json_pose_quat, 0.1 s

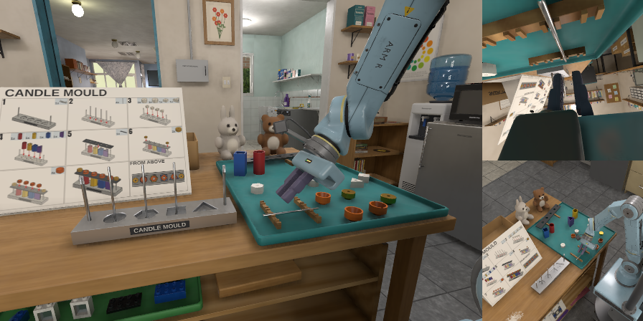R 362 142 59, -1 70 -71, -100 -1 0, 14. Base. Camera -26 321 232, 94 -23 -25, -24 -97 -1
{"arm": {"position": [0.362, 0.142, 0.059], "rotation": [0.266, -0.658, 0.651, 0.270], "gripper": 0.014}, "base": [0.000, 0.000, 0.000]}

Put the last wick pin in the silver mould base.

{"arm": {"position": [0.363, 0.141, 0.058], "rotation": [0.271, -0.653, 0.653, 0.270]}}
